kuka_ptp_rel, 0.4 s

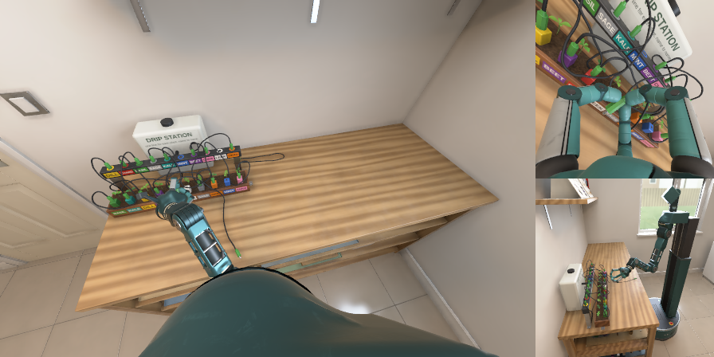R joints -25 12 116 21 -66 72, 588 217 159, 94 5 -34, 15 -95 27, 9, tips 0 -14 137, 9 5 133, -12 7 136. Torso joints 638. Base. Camera 104 -19 709, 62 -15 -77, -24 -97 0

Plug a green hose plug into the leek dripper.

PTP_REL {A1 2.06, A2 6.46, A3 -14.49, A4 -2.37, A5 7.07, A6 -12.81}
GRIP(0.0)
SET_thumb({thumb_x 0.0, thumb_y 3.4, thumb_z -2.9})
SET_index({index_x -4.0, index_y -1.5, index_z -3.2})
SET_middle({middle_x 3.4, middle_y -2.4, middle_z -4.2})
